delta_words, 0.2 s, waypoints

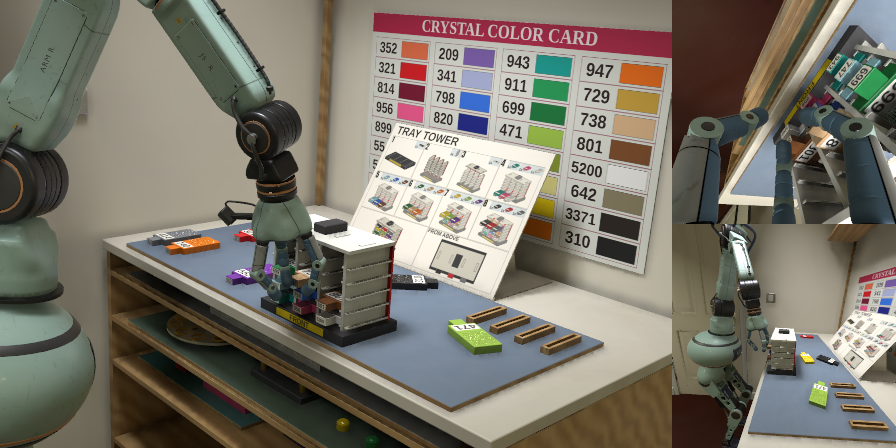R -51 434 1225, 14 98 12, 74 -19 65, 37, tips 0 -27 146, 23 13 147, -23 13 147. Base. Camera 527, 1 26 97, 100 -5 0

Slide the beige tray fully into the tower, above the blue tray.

R right 7 away 7 tipaway 0 close 1t500501500i501499500m499499499 B500500500
